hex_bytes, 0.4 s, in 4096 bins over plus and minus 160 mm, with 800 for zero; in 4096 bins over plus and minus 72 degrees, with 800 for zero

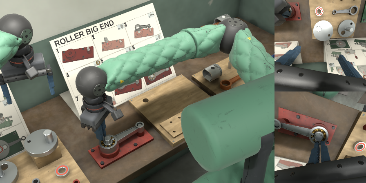R -154 816 752, 0 100 0, -44 0 -90, 6. L -340 660 772, -5 100 0, -94 -5 -33, 110. Camera 1743, -3 65 76, 100 5 0

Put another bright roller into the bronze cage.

80D80B8657FE804802CE8800800800800800800000
